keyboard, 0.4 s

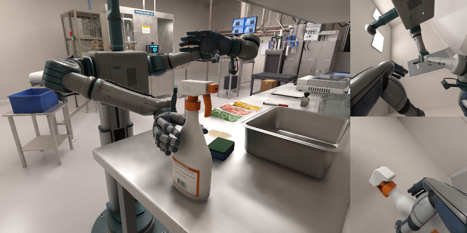R 32 177 393, 71 6 -70, -69 -15 -71, 76, tips 15 2 122, 21 92 122, 4 93 123, -12 93 120, -28 93 103. L 70 15 639, -52 20 -83, 84 31 -45, 93, tips 15 10 122, 21 -103 119, 4 -105 123, -13 -106 119, -28 -102 98. Camera 329, 0 33 94, 100 0 0

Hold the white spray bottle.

R> x14 thumb 0 2 0 index 0 -5 0 middle 0 -5 0 ring 0 -4 0 little 0 -3 0
